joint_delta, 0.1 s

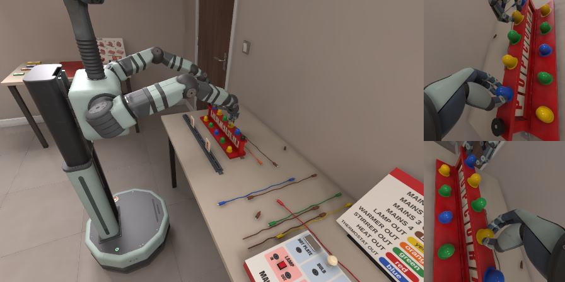R joints 111 -4 16 55 -8 -25 -29, 679 -31 136, 0 0 -100, 77 64 0, 18, tips 13 23 105, 20 53 105, 6 53 105, -9 37 47. L joints 110 25 37 61 14 -26 -69, 679 205 136, 4 2 -100, -77 64 -2, 16, tips 15 -24 105, 22 -55 106, 4 -50 105, -8 -37 47. Torso joints 689. Base. Camera 152 -857 714, 36 72 -60, 91 -40 7

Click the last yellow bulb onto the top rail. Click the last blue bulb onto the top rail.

R498500500498500499500502t500499500i500501500m500501500r500500500 L498499501501499500501502t500501500i500499500m500499500r500500500 B500500500
